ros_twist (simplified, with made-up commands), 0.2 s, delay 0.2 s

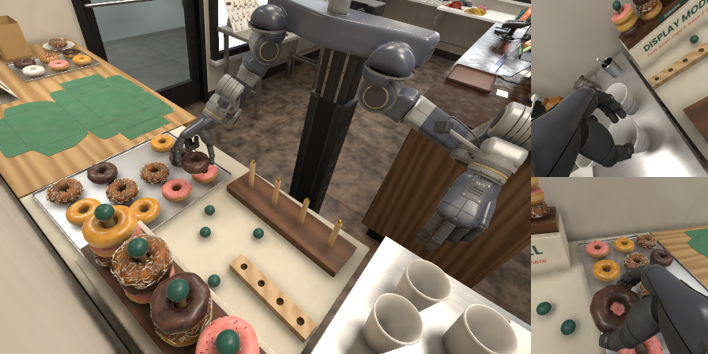R 479 -122 130, 31 39 -87, 78 -62 0, 78, tips 15 0 125, 23 92 125, 6 94 125, -10 42 58, -22 42 52. L 375 485 258, 0 0 -100, -100 0 0, 39, tips 15 -20 125, 24 -74 125, 6 -74 125, -10 -40 66, -21 -39 59. Base. Camera 868 415 689, -60 -42 -68, -64 76 9

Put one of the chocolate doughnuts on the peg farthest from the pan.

right_twist: {linear: {x: -0.049, y: 0.224, z: 0.047}, angular: {x: 0.00, y: 0.00, z: 0.00}}
right_gripper: {position: 0.062}
right_thumb: {thumb_x: 0.000, thumb_y: 0.000, thumb_z: 0.000}
right_index: {index_x: 0.000, index_y: 0.000, index_z: 0.000}
right_middle: {middle_x: 0.000, middle_y: 0.000, middle_z: 0.000}
right_ring: {ring_x: 0.000, ring_y: 0.000, ring_z: 0.000}
right_little: {little_x: 0.000, little_y: 0.000, little_z: 0.000}
left_twist: {linear: {x: 0.000, y: 0.002, z: -0.001}, angular: {x: 0.00, y: 0.00, z: 0.00}}
left_gripper: {position: 0.039}
left_thumb: {thumb_x: 0.000, thumb_y: 0.000, thumb_z: 0.000}
left_index: {index_x: 0.000, index_y: 0.000, index_z: 0.000}
left_middle: {middle_x: 0.000, middle_y: 0.000, middle_z: 0.000}
left_ring: {ring_x: 0.000, ring_y: 0.000, ring_z: 0.000}
left_little: {little_x: 0.000, little_y: 0.000, little_z: 0.000}
cmd_vel: {linear: {x: 0.000, y: 0.000}, angular: {z: 0.00}}
